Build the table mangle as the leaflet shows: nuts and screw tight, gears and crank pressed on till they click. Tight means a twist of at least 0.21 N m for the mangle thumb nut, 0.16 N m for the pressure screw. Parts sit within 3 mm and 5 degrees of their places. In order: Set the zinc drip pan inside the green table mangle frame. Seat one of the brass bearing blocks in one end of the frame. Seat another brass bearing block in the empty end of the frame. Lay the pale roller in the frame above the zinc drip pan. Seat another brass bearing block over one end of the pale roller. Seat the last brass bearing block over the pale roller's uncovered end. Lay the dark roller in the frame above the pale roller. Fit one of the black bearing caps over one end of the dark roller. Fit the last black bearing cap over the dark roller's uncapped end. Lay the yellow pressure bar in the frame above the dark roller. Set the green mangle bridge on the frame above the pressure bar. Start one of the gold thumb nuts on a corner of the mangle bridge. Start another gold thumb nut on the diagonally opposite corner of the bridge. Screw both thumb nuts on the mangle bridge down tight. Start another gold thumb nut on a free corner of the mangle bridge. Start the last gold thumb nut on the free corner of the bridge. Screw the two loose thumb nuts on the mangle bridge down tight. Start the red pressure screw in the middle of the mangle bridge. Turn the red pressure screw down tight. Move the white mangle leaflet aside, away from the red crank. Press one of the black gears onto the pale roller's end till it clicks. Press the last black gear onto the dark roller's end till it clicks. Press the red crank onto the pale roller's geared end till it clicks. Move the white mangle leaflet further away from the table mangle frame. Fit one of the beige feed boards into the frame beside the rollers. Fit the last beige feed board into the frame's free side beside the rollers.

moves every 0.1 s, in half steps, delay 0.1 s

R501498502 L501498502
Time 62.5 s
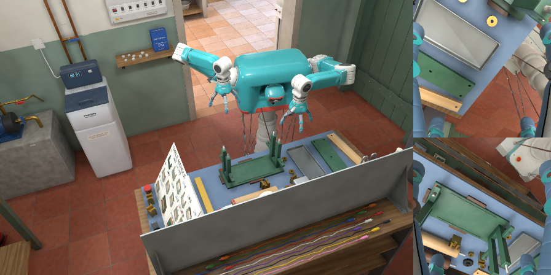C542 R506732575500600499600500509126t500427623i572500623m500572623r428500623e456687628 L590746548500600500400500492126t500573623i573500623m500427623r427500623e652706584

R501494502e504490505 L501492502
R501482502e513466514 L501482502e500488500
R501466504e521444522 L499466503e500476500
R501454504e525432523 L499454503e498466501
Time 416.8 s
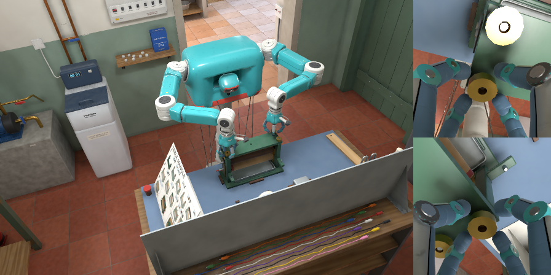C542 R503760513500600500416500446035t500476623i524500623m500524623r476500623e438707542 L564761550500600500491500400035t500524623i524500623m500476623r476500623e618710598

R501498502502380499500 L501498502500382500500
R501498502502382499500 L499496503500380500500
R499496503502382499500 L499496503500380500500
R498496501501380497500 L499496503500380500500
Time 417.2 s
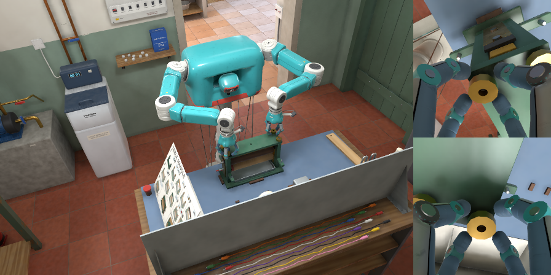C542 R503760513500600500488500401035t500476623i524500623m500524623r476500623e438707542 L564761550500600500572500430035t500524623i524500623m500476623r476500623e618712598

R498496501501380497500t500506500i493500500m500493500r506500500 L499496503500380500500t500494500i494500500m500505500r506500500
R499498503500380500500i489500500m500489500r511500500 L499498503500382500500i496500500r505500500
R499498503500398500500t500506500i495500500m500494500r510500500 L499498503500400500500t500495498i492500497m500508497r509500497
R501496502500444500500t500506500i494500500m500494500r505500500 L501498502500444500500t500497500i496500500m500503500r504500500
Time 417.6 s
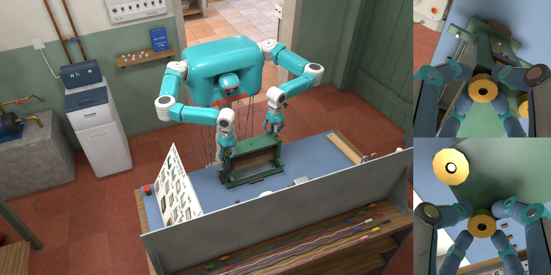C542 R503760513500600500570500428027t500480624i520500623m500520624r479500623e438707542 L564761550500600500599500511028t500520623i521500623m500479623r479500623e618713598

Rt500504499i495500498m500495498r504500498 L501496502500482500500t500496501i497500501m500503501r500500501
R499498503500498500500t500510495i484500493m500485493r513500493 Lt500499500i499500500m500501500r503500499
R501498502t500515491i477500486m500477486r522500487 Lt500493496i489500494m500511494r514500493
Rt500517490i475500484m500475484r524500485 Lt500488492i481500488m500519488r522500487
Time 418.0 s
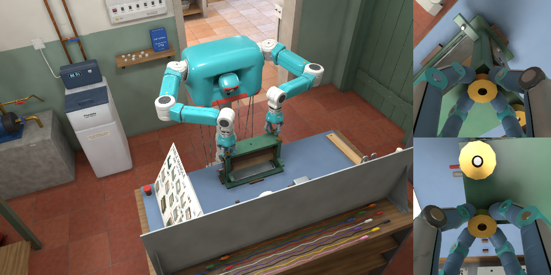C542 R503760513500600500585500448022t500482624i518500624m500517624r483500624e438707542 L564760550500600500594500535024t500518624i518500623m500481623r480500624e618713598

R499496503500518500500 L499498503500518500500t500491495i486500492m500515492r517500491
R499496503498564501500i476500485r523500486 L499496503500564500500i487500493r515500492
R499496503498602501500m500476486 L498496501500602500500m500513494
R499496503498618501500i476500486 L498496501500616500500
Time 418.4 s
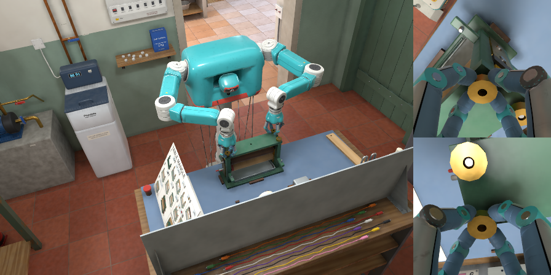C542 R503760513500600500573500431020t500483623i517500623m500516623r483500623e438707542 L564761550500600500599500515021t500517622i516500621m500483621r482500622e618713598

R501496502498620501500 L499496503500620500500r515500493
R501496502498620501500 L499496503500620500500
R501496502498620501500 L499496503500620500500
R501496502498620501500 L497496503498620501500t500490495i485500492m500515492r517500491
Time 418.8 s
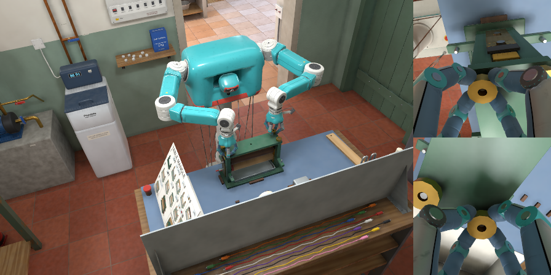C542 R503760513500600500494500400020t500483623i517500623m500516623r483500623e438707542 L564761549500600500575500434021t500517622i517500621m500483621r482500622e618712598

R501496502498620501500 L497496503498620501500t500489494i482500490m500518490r519500489
R501496502497620499500 L497496503500620500500t500487493i480500489m500520489r521500488
R501496502497620499500 L497496503500620500500
R501496502498620501500 L497496503500620500500
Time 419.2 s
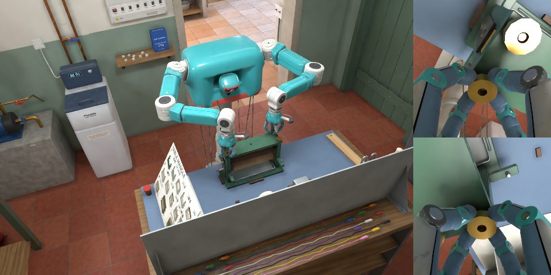C542 R503760513500600500418500442020t500483623i517500623m500516623r483500623e438707542 L564761549500600500497500400021t500517622i517500621m500483621r483500622e618711598

R501496502498620501500 L499496503500620500500
R501494502498620501500 L499496503500620500500
R501494502498620501500 L499496504500620500500
R501496502498620501500 L499496504500620500500t500491496i485500492m500514493r516499492
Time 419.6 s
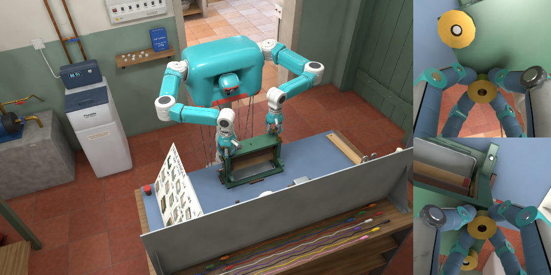C542 R503760513500600500404500527020t500483623i517500623m500517623r483500623e438707542 L564761549500600500420500440021t500517622i517500621m500483621r483500622e618710598

R501496502498620501500 L499496504500620500500r515499493
R501496502498620501500e499494498 L499496504500620500500t500490495i483499491m500516492r517499491
R501496502498620501500 L499496504500620500500t500488493i481499489m500519489r520499489
R501496502498620501500 L499496504500618500500t500487493i480499488m500520489r521499488
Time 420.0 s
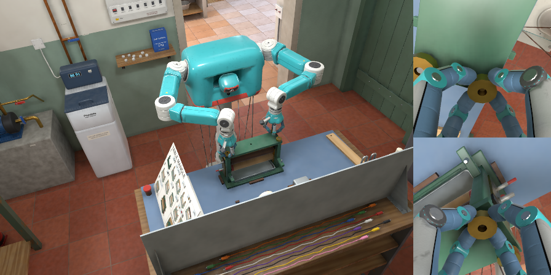C542 R503760513500600500460500592020t500483623i517500623m500517623r483500623e438707542 L564761549500600500403500524021t500517622i517500621m500483621r483500622e618710598

R499496503498620501500 L499496504500618500500
R499494503498620501500 L499496503500620500500
R501496502498620501500 L499496503500620500500
R499496503498620501500 L499496503500620500500t500491495i485499492m500515492r516499492
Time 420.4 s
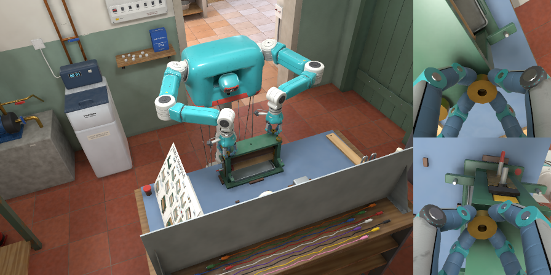C542 R503760513500600500546500589020t500483623i517500623m500517623r484500623e438706542 L564761549500600500457500590021t500517621i516500621m500483621r483500622e618709598

R499494503498620501500t500510495i485500492m500485492r514500493 L501496502500620500500t500496498i492500496m500508496r509500496
R499496503500620500500t500502499i497500499m500497499r503500499 L501496502498620501500t500499500i498500500m500502500r502500500
R499496503500582500500t500499500i501500500m500501500r499500500 L499496503498582501500t500501500i501500500m500499500r499500500
R499496503500492500500t500498500i502500500m500502500r498500500 L499496503499492498500t500502500i502500500m500498500r498500500
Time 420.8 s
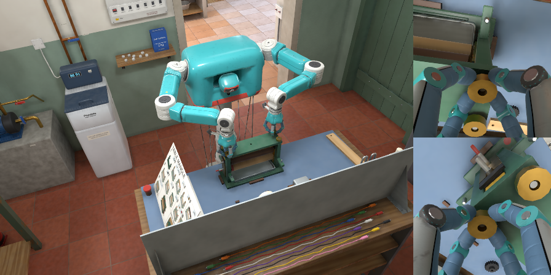C542 R503760513500600500598500520021t500482623i518500623m500517623r483500623e438706542 L564761549500600500543500590022t500518622i517500622m500482622r482500622e618709598

R501496502500416500500t500497500i503500500m500503500r497500500 L499496503500416500500t500502499i502500499m500498499r498500499
R501496502502386499500t500495500i505500500m500506500r495500500 L499496503500386500500
R499496503502380499500t500494499i506500499m500506499r494500499 L501498502500380500500m500499500
R499498503500380500500t500497500r496500500 L501498502500380500500
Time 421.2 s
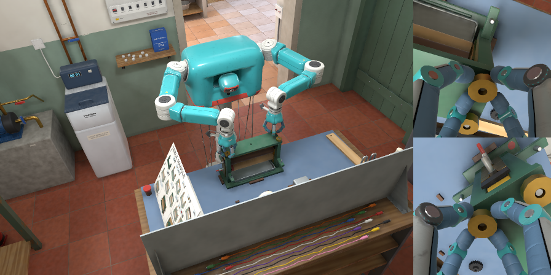C542 R503760513500600500583500556028t500479623i521500624m500521624r479500623e438706542 L564761549500600500505500600027t500520621i519500621m500480621r479500622e618709598

R498498501500380500500i502500500m500502500r498500500 L499498503500380500500t500501501i502500501m500499501r498500501
R499498503502380499500 L499496503500380500500t500502501
R499498503502382499500i499500500 L501496502500380500500
R499496503501382497500i499500500m500499500 L501498502498382501500t500502501i502500501m500499501
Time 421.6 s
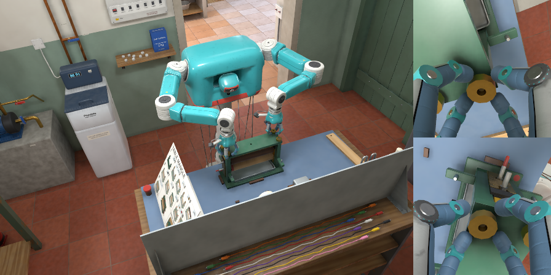C542 R503760513500600500509500600036t500476623i525500623m500525623r476500623e438706542 L564761549500600500426500567029t500521622i521500622m500479622r478500622e618709598

R501496502501380497500 L499498503498382501500i502500501m500498501r499500501
R501496502500380500500 L499496503500380500500t500502501i502500501
R499498503500380500500 L499496503500380500500r498500500
R499498503502380499500 L499498503500380500500i502500500m500499500
